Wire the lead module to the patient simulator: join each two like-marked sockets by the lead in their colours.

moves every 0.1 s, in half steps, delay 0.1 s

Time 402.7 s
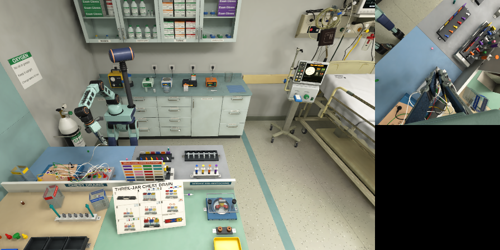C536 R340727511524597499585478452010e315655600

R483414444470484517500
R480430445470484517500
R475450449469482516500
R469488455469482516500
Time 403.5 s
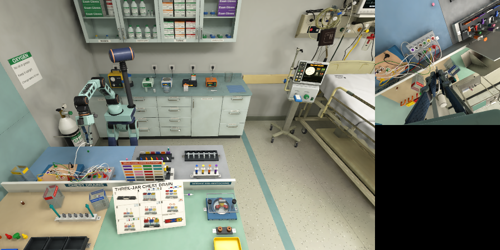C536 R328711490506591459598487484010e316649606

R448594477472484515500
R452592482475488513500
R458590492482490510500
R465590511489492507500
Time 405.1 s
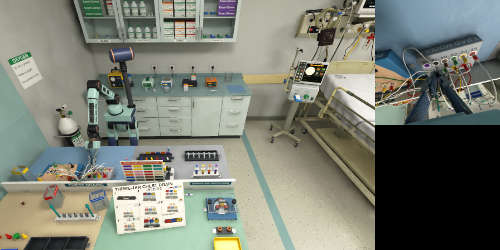C536 R311776498501577436600500501010e309655599

hold
hold
hold
R500504500498500503500
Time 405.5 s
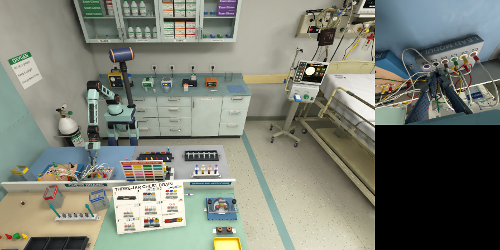C536 R311777498501577436600500501010e310655599

R502510501496500507500
R501514503
R499514502500500504500
R498512499
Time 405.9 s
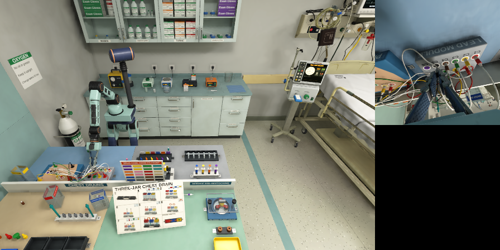C536 R311779498498576435600504502010e314656598

R500512500
R500508500
hold
hold
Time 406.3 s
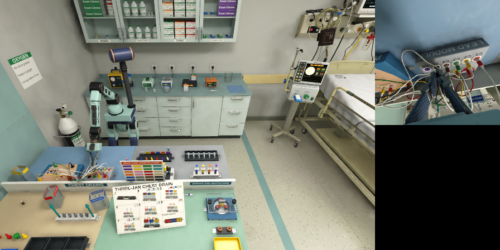C536 R311780498498576435600504502010e314657597

R500514500
R500524500
R500538500
R499548502
R499544502
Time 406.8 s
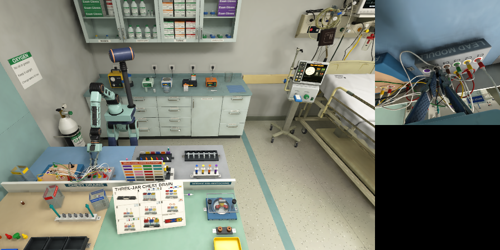C536 R311782498498575434600504501010e315659595

R501538503
R501524503
R501508503
R501500503
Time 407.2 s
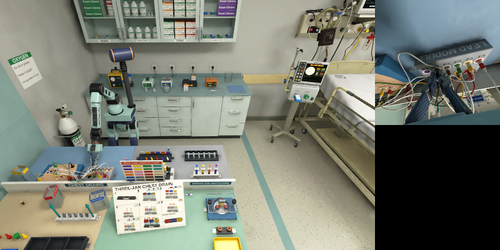C536 R311783498498574433600504501010e315659596

R501494503
hold
R499494502
hold
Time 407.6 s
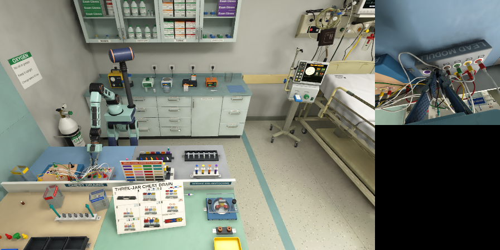C536 R311783498498576435600504501010e315659596

hold
R499494502498500499510
R499494502498500499509
hold
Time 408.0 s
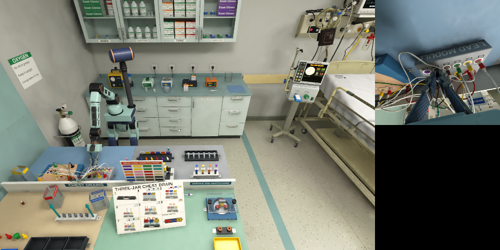C536 R311782498498576435600504502018e314658596

R502502501
hold
hold
hold
hold
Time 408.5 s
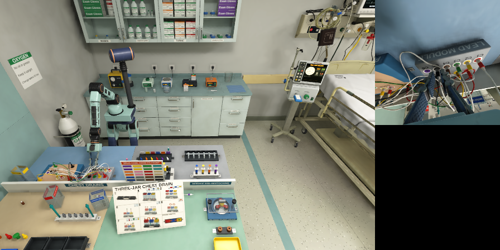C536 R311782498498576435600504502019e314658596

hold
R500502500
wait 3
R501496503
R501490506
R501478510500502500500
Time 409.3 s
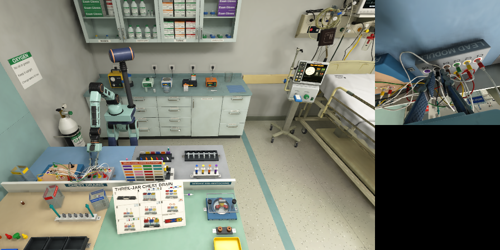C536 R311781499498576435600504502019e314657597

R500464514501502498509
R501450524502502497500
R499438528500502496500
R500424531500502496500
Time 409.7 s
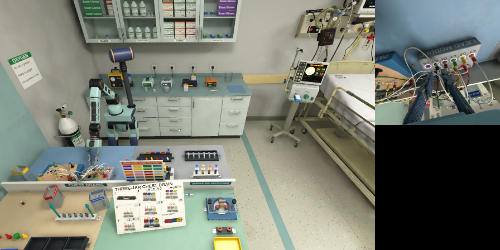C536 R311771504499576435600501500028e313649605

R498416529502502497500
R498412529
R495406530
R493404529
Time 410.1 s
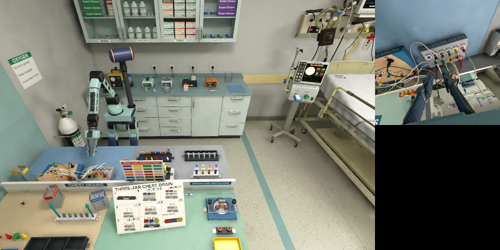C536 R311754509499577436600500499028e312641617

R493404526
R491406525
R492404523
R496408521
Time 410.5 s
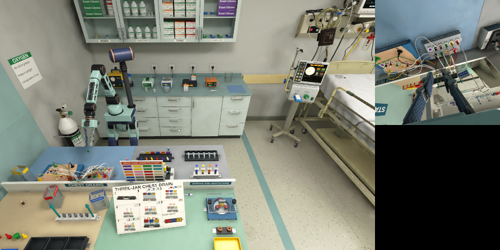C536 R309732515499577436600500499028e310634634

R497416517
R495432511
R497446508
R499466502
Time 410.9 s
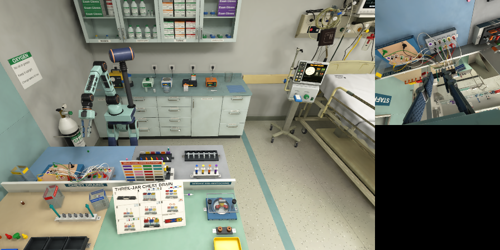C536 R308714519500577436600500499028e310630647

R501480498
R500494500
hold
hold
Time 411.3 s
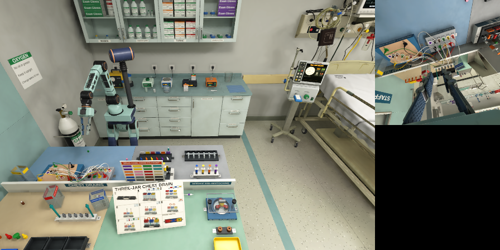C536 R309711519500577436600500499028e310630648

hold
B500501502
B499503507
B499507516
B498511525
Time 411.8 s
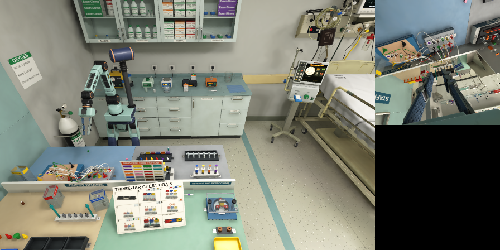C536 R311712519501577436600500501028e311630648

B497514533
B497517540
B496520547
B495523554
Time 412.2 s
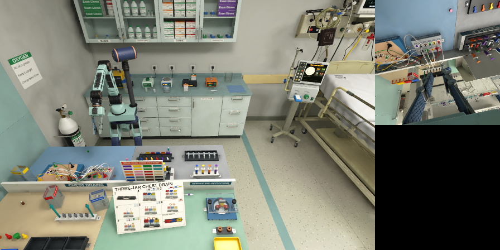C536 R335712522508577436599500512028e319630649

B495526560
B494528565
B493530571
B493532575
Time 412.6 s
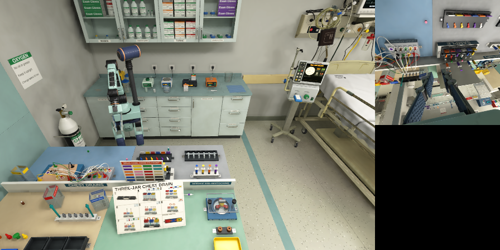C536 R380712534521577439594500533028e338630655

B493533577
B492534580
B492534581
B492534582
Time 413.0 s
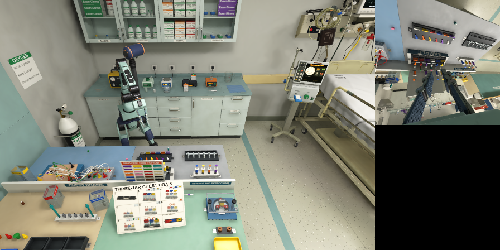C536 R420712555533577445585500552028e351630663

B492534581
B492534579
B493533577
B493531574
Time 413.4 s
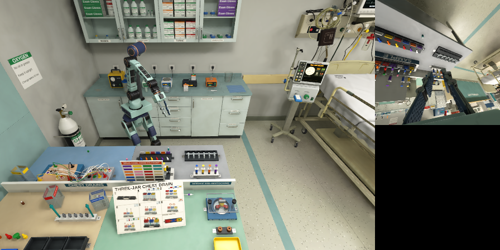C536 R464712594547577456568500573028e370630681

B493530571
B494527565
B495525560
B496523554
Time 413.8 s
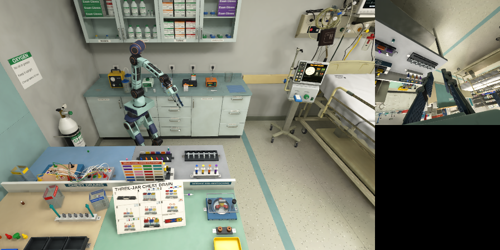C536 R488712629555577467552500585028e379630696

B496521548
B497517540
B497514532
B498510524
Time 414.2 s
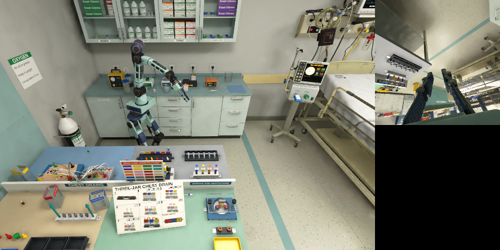C536 R500712654559577474541500591028e383630706

B499507517
B500503508
hold
hold
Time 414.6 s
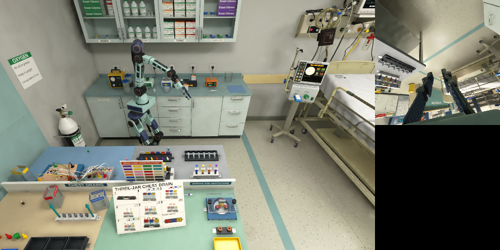C536 R502712660559577476538500593028e383630709

hold
hold
hold
B503500500
B507501501
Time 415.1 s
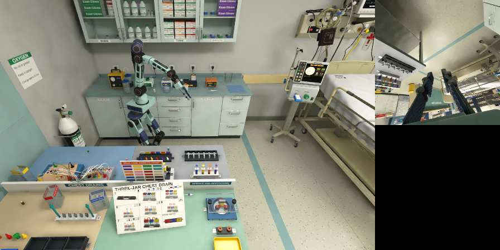C536 R502711660560577476538500593028e384630709

B512502501
B517503501
B522504502
B526505502
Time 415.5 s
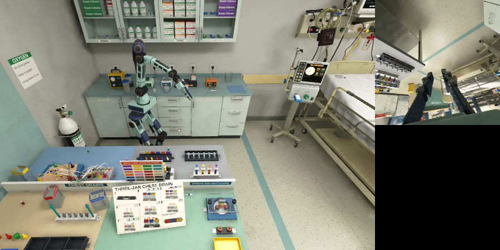C536 R508711659560577476537500593028e391630707

B530505502
B534506503
B539506503
B542507503
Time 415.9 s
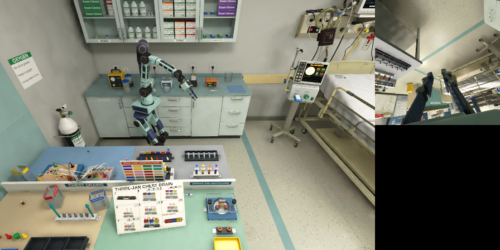C536 R520711657560577477537500593028e401630705

B546508503
B550509504
B553509504
B555509504
